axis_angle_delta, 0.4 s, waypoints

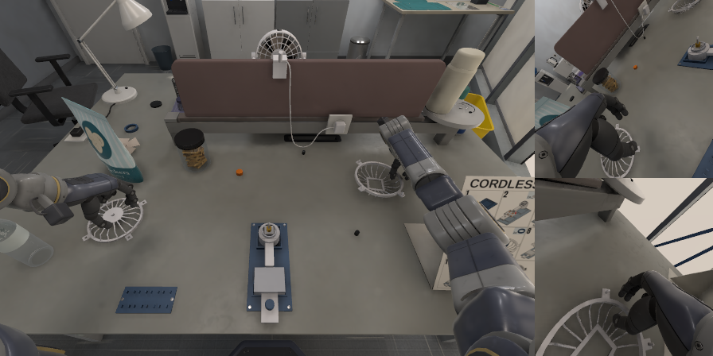R 649 -458 39, 0 0 -100, 12 -99 0, 32, tips 15 23 125, 23 70 125, 6 71 125, -10 40 66, -21 39 60. L 410 345 173, 0 0 -100, -91 42 0, 50, tips 15 -14 124, 23 -79 125, 6 -79 125, -10 -40 66, -21 -39 59. Base. Head 0 48. Camera 112 0 624, 67 0 -74, 0 -100 0

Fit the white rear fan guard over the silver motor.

right position: 0.0 -0.1 0.0; gripper: 2.2; thumb: 0.0 0.6 0.0; index: 0.1 -0.4 0.1; middle: 0.0 -0.5 0.0; ring: 0.0 0.0 0.0; little: 0.0 0.0 0.0
left position: 0.0 0.0 0.0; thumb: 0.0 0.0 0.0; index: 0.0 0.0 0.0; middle: 0.0 0.0 0.0; ring: 0.0 0.0 0.0; little: 0.0 0.0 0.0
head: -0.1 0.0
